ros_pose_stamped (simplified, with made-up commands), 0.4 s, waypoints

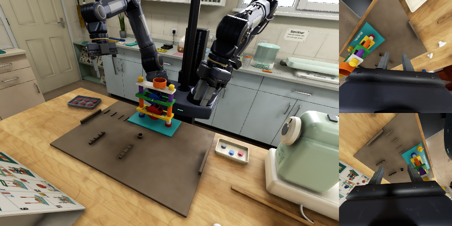R 442 -206 234, 12 23 -97, -87 50 1, 67. L 447 212 232, 18 -18 -97, 71 71 0, 36. Base. Camera 935 299 491, -77 -31 -56, -42 90 7
right_pose: {position: {x: 0.4423, y: -0.2064, z: 0.2338}, orientation: {x: -0.498, y: 0.858, z: 0.069, w: 0.111}}
right_gripper: {position: 0.0675}
left_pose: {position: {x: 0.4465, y: 0.2118, z: 0.2318}, orientation: {x: 0.380, y: 0.916, z: -0.049, w: 0.120}}
left_gripper: {position: 0.0357}
base: {forward: 0.0000, left: 0.0000, turn_left: 0.000}

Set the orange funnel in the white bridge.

right_pose: {position: {x: 0.4433, y: -0.2100, z: 0.2331}, orientation: {x: -0.497, y: 0.858, z: 0.067, w: 0.110}}
left_pose: {position: {x: 0.4464, y: 0.2119, z: 0.2318}, orientation: {x: 0.380, y: 0.916, z: -0.049, w: 0.120}}
base: {forward: 0.0001, left: 0.0000, turn_left: 0.000}
